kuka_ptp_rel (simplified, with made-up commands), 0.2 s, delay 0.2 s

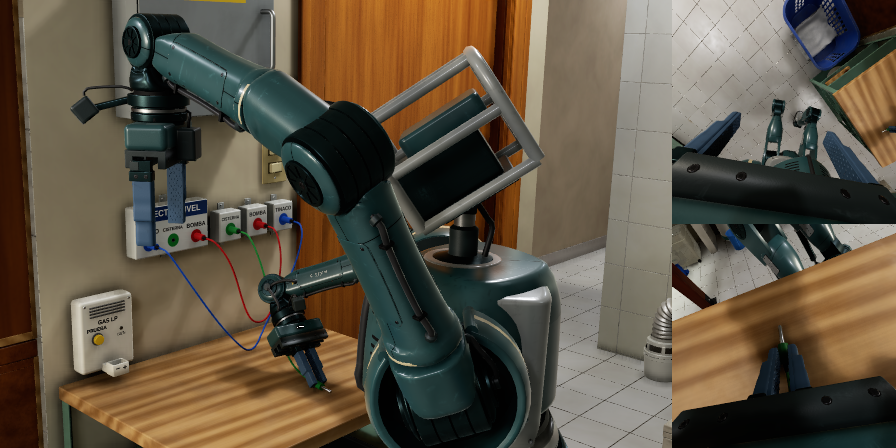R joints 56 81 -77 73 -61 105 -143, 281 -489 17, -48 53 -70, 74 67 0, 12. L joints 160 22 -128 76 -31 106 -140, 387 154 468, 0 0 -100, 0 -100 0, 110. Torso joints 231. Base. Camera 85 1125 690, 10 -97 -21, -99 -10 2

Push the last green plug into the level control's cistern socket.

R: PTP_REL {A1 1.60, A2 1.19, A3 1.91, A4 -0.07, A5 2.58, A6 1.21, A7 5.20}
R: GRIP(0.0)
L: PTP_REL {A1 -0.06, A2 -0.11, A3 0.01, A4 -0.12, A5 0.01, A6 0.02, A7 -0.01}
